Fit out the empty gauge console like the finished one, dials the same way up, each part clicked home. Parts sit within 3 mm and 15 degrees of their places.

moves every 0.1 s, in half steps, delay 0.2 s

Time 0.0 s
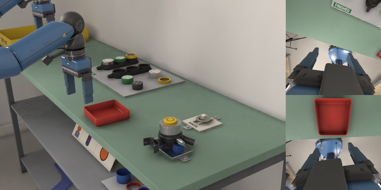C522 R443617539500600500564500423094e390571481 L398591639500600500564500423094e344557585

hold
B501501497
B503502489
R500500500 L500500500 B506504477
B510505466
B513507456
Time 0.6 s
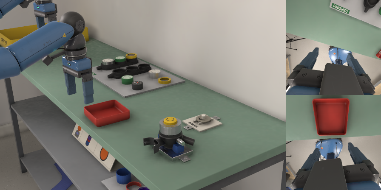C522 R444617537500600500562500421094e390571481 L401590638500600500562500421094e345557586

B515509448
B517510440
B520510433
B521511428
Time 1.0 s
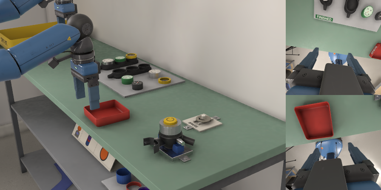C522 R452617526500600500550500413094e390571478 L424591632500600500550500413094e359557588

B522512425
B522512423
B522511423
B522511425
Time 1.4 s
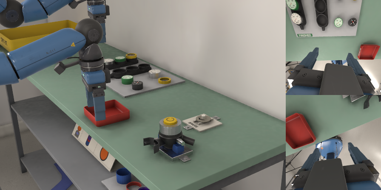C522 R460617507500600500529500404094e389571474 L457591616500600500529500404094e383557588

B521511428
B519511432
B517510439
B515508448
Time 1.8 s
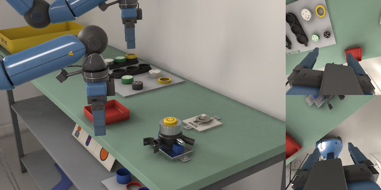C522 R464617488500600500509500400094e387571470 L483591596500600500509500400094e408557582

B513507456
B510506466
B506504477
B503502488
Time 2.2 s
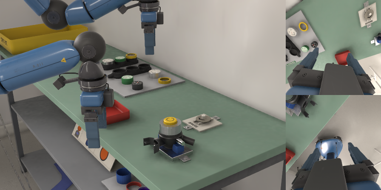C522 R464617471500600500491500400094e385571467 L502591574500600500491500400094e425557574

hold
hold
hold
hold
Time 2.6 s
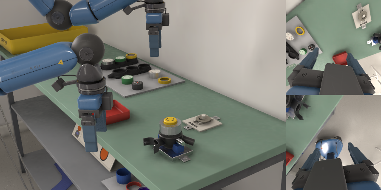C522 R464617468500600500488500401094e385571467 L505591570500600500488500401094e429557572

hold
L502502499
R500510500e500510500 L500510500e500510500
R498526501e500526500 L498524501e500526500
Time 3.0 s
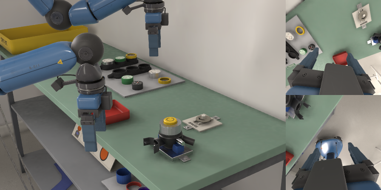C522 R464617468500600500488500401094e385571467 L505591570500600500488500401094e429557572

R498540501e500538500 L498540501e500538500
R500546500e500542500 L500548500e498542501
R500548500e500542500 L500548500e498542501
R500540500e500540500 L500538500e500540500
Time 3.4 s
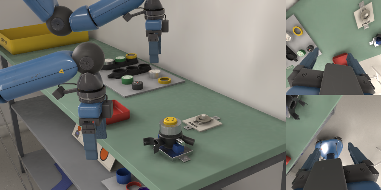C522 R464624468500600500488500401094e385576467 L505598570500600500488500401094e429562572

R500524500e502538499 L500524500e504536499
hold
hold
hold
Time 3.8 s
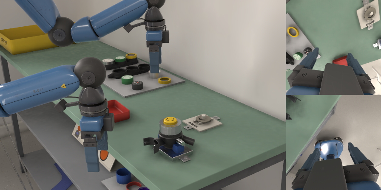C522 R464632468500600500488500401094e385585467 L505605570500600500488500401094e429571572

hold
hold
L500504511500496500473
L499508526500490500500
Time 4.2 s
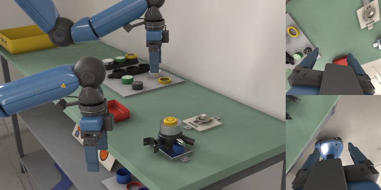C522 R464631468500600500488500401094e385585467 L505605570500600500488500401094e429572572

L499516549500484500500
L498522571500476500500
L499528590500470500500
L501532602500466500500
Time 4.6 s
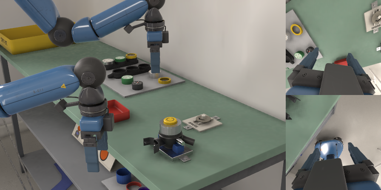C522 R464631468500600500488500401094e385585467 L505608578500600500498500400091e428572574

L501532606500464500500
L500532604502464499500
L499532603502464499500
L500532604502464499500
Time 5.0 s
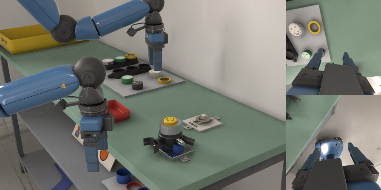C522 R464631468500600500488500401094e385585467 L505615600500600499524499403067e428571583

L501532606500464500500
L499532603500464500500
L500528594502468499500
L499522579502474499500
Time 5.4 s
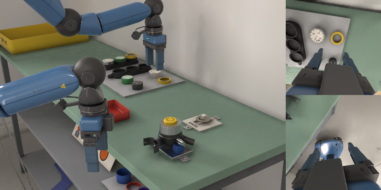C522 R464631468500600500488500401094e385585467 L505622623500600499550500413067e430568593

L499514556502482499500
L499508532502488499500
L500504513
hold
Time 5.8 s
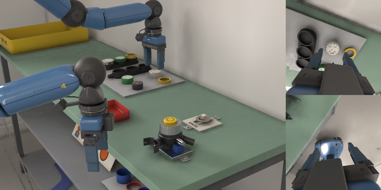C522 R464631469500600500488500401094e385585467 L505627639500600500565500424067e434562602

L500500500
hold
hold
hold
L500508500
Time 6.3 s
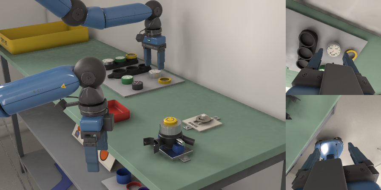C522 R464631468500600500488500401094e385585467 L505627640500600500566500425067e434561603

L502518499
L500524500
L500526500
L500522500
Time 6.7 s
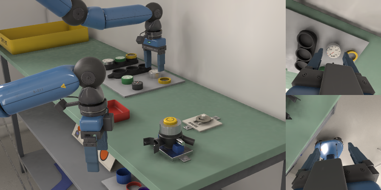C522 R464631468500600500488500401094e385585467 L505630640500600500566500424067e434561603

L500512500499500498472
L500504500
hold
hold
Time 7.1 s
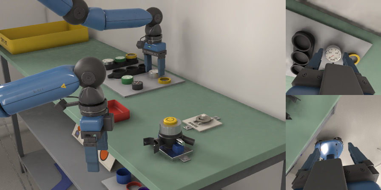C522 R464631468500600500488500401094e385585467 L505634640500600500566500424066e435560604

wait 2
L500498500
L500484500
L498466501
L494458500500502500500
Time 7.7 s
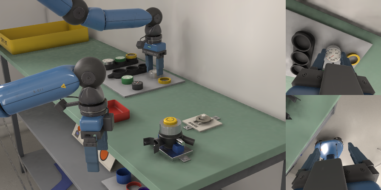C522 R464631468500600500488500401094e385585467 L505634640500600500566500424050e435560604

L485456501501506502500
L470462505501510502500
L452472507498512501500
L431484510498514501500
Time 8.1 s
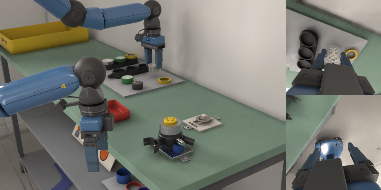C522 R464631468500600500488500401094e385585467 L504627640501600500565500424050e433563603

L418494513500516500500
L411500514500516500500
L411500514500514500500
L419504513501514502500
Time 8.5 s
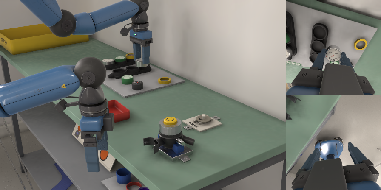C522 R464632468500600500488500401094e385585467 L490622642501600500555500417050e421571601

L431508510501514502500
L453508507501510502500
L472508504
L488506502500502500500
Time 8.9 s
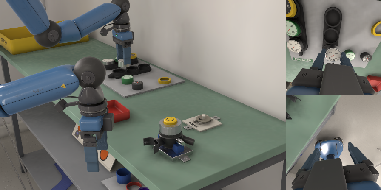C522 R464631468500600500488500401094e385585467 L472623645501600500546500411050e409579598

L496502501
L500500500
L500500500
L500500500
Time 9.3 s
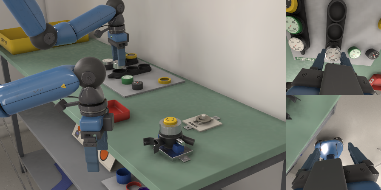C522 R464631468500600500488500401094e385585467 L468624646500600500543500410050e406580597

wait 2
L501508502
L501516502
L501518502
L500520500
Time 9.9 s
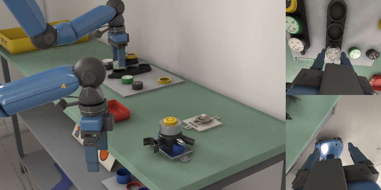C522 R464631468500600500488500401094e385585467 L468625646500600500543500410050e406580597

L500520500
L499520498
L499518498
L500520500
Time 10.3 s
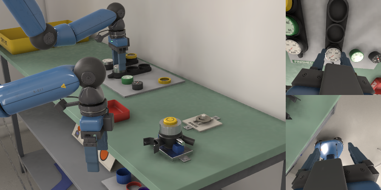C522 R464631468500600500488500401094e385585467 L468629646500600500543500410050e406580597

L500528500
L500536500
L500540500
hold
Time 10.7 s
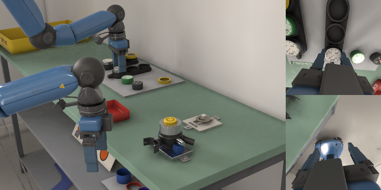C522 R463631468500600500488500401094e385585467 L468631646501600501543500410050e406580597

L500526500
L500512500
L500502500
L500492500
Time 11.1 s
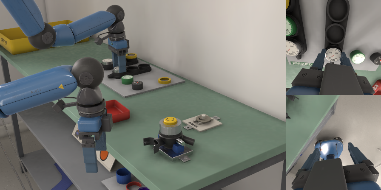C522 R463631468500600500488500401094e385585467 L468631646502600501543500410050e406580597

L500490500
L499490498
hold
hold
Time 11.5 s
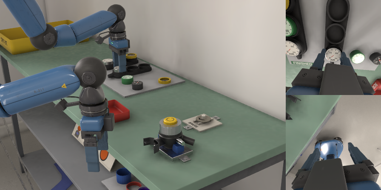C522 R464632469500600500488500401094e385586467 L469631646500600500543500410050e406580597

hold
hold
L500504500
L498508501500500500514
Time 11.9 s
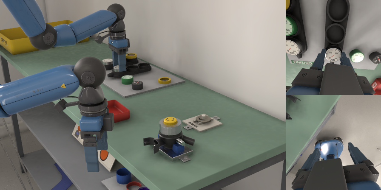C522 R464631468500600500488500401094e385585467 L468630646500600500543500410050e406580596

hold
L500500500
hold
L500500500
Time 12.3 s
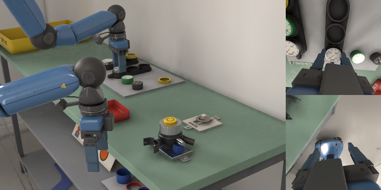C522 R464631468500600500488500401094e385585467 L468631646500600500543500410054e406580596

L500488500
L499478498
L502474489
L508478476
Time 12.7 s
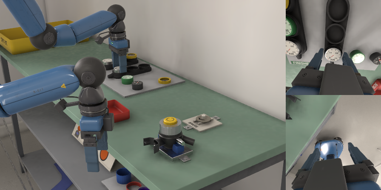C522 R464631468500600500488500401094e385585467 L468630646500600500543500410064e406580597

L518486457
L526496437
L529502429
L526506433
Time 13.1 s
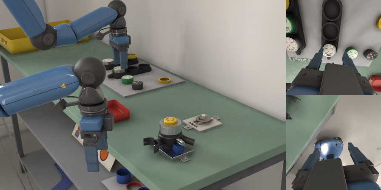C522 R464631468500600500488500401094e385585467 L471626641500600500543500410064e406580595

L519506448
L512506470
L506504487
hold
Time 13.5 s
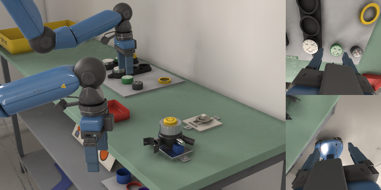C522 R464632468500600500488500401094e385585467 L476627627500600500543501410064e407581589

hold
L500500500
L500500500
hold
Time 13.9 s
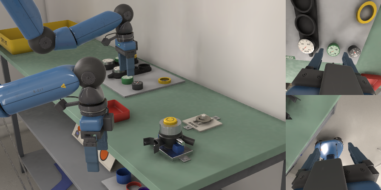C522 R464631468500600500488500401094e385585467 L477627625500600500543500410064e407581589

hold
L500510500
L500520500
L500524500
L500524500
L500520500
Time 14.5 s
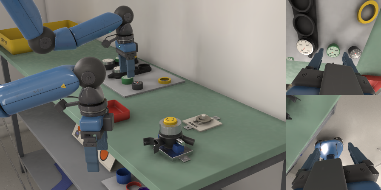C522 R464631468500600500488500401094e385585467 L477630625500600500543500410064e406582589

L500512500500500500471
L500504500
hold
hold
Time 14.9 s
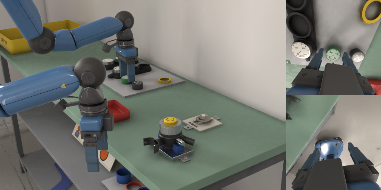C522 R464631468500600500488500401094e385585467 L477634625500600500543500410064e406582589

hold
hold
hold
hold
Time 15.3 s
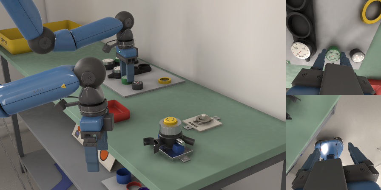C522 R464631468500600500488500401094e385585467 L477634625500600500543500410048e406582589

L500498500
L500484500
L498468501
L500458504500498500500
L500456513500494500500
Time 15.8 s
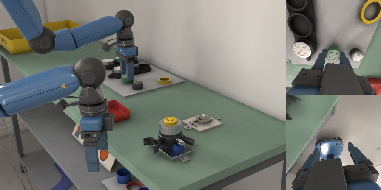C522 R464631468500600500488500401094e385585467 L477632625500600500543500410046e406582589

L505462532500490500500
L509472552500490500500
L512484572500488500500
L513496587500488500500
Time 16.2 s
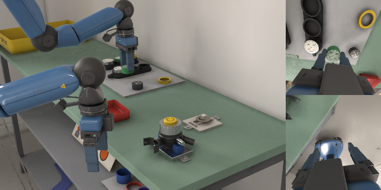C522 R464631468500600500488500401094e385585467 L478624628500600500547500412046e409580591

L513502587500488500500
L511506575502488499500
L508506550502492499500
L504506528502496499500
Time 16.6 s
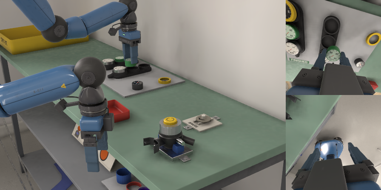C522 R464631469500600500488500401094e385585467 L481623648500600500556500417046e416575601

L502504512
hold
L500500500
hold
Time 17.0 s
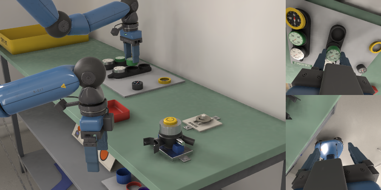C522 R464631468500600500488500401094e385585467 L482624654500600500558500419046e418572605

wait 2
L500508500
L498516501
L498518501
L500520500
